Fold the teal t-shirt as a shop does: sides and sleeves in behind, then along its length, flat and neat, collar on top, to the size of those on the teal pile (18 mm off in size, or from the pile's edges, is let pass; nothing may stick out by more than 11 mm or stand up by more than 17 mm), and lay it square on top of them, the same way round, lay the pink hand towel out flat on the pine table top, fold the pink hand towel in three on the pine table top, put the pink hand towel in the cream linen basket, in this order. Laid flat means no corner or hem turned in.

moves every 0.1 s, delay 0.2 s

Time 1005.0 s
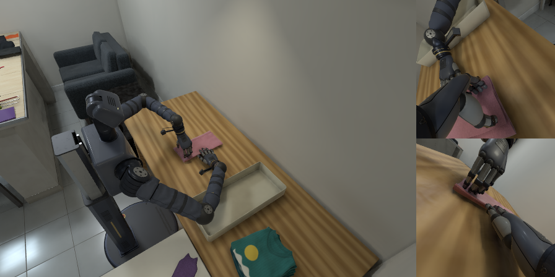C544 R499780486486594532464465586029t556604575i527643597m505652603r482644598l460622585e497731375 L460762498483597520439474575069t515494624i521411626m504411625r488412622l473413610e396708561

R499475500i500501499m500502498r500501499e501478500 L499476500i500501499m500501500e500479500
R500478500m500502497e500479500 L500478500m500502500e500480500
R500480500m500502497e500479500 L500480500e500479500
R500479500e500479500 L500479500e500479500
R500481500e500481501 L500481500e500480500
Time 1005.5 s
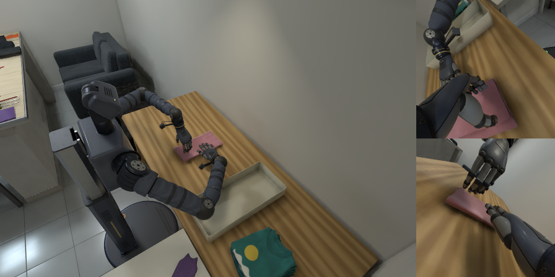C544 R499768486486594531464466587029t556604575i527643597m505652603r482645597l460622585e498722375 L460750498484597520439474575068t515494624i521412625m504411625r488412622l473413610e396698561

R500488500e499485501 L500488500e500485500
Re499493501
hold
hold
hold
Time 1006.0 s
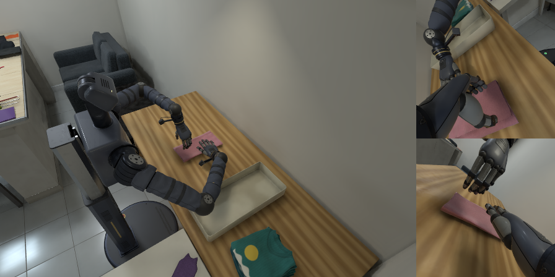C544 R499762486486594531464466587030t556604575i527643597m505653602r482645597l460622585e497713376 L460744498483597520439474575068t515494624i521412625m504412625r488412622l473413610e396689561

hold
B498500500
B491500500
B481500500
B469500500
B458500500
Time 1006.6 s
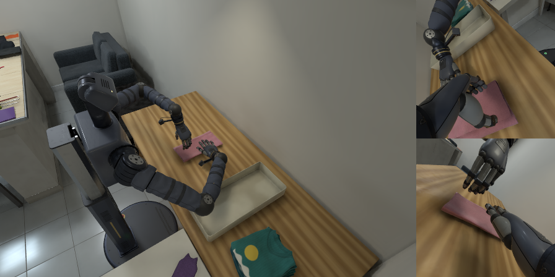C544 R499762485486594531464466587030t556604575i527643597m505653602r482645597l460622585e496713375 L459744497483597520439474575068t515494624i521412625m504412625r488412622l473413610e395689560

R497498498 B450500500
B443500500
B439500500
B437500500
B436500500
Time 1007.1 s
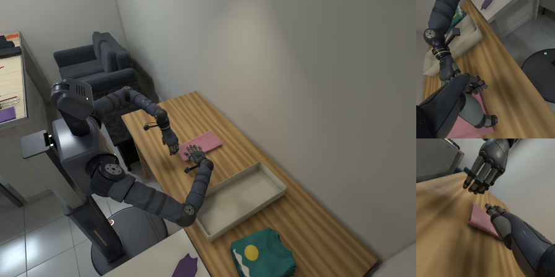C544 R478762472486594531464466587030t556604575i527643597m505653602r482645597l460622585e476713361 L439744484483597520439474575068t515494624i521412625m504412625r488412622l473413610e375689547

B438500500
B443500500
B450500500
B458500500
B467500500
